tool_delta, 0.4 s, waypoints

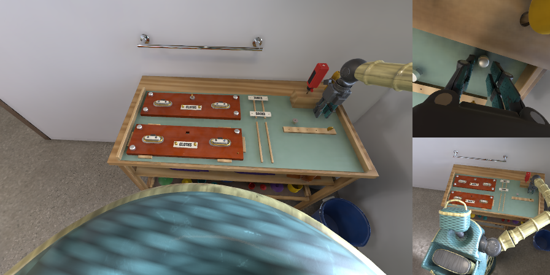R 568 657 606, -1 100 -1, 100 1 -5, 34. Base. Camera 696, 0 82 57, 100 0 0

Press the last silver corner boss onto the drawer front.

R500500509500500500500 B500500500
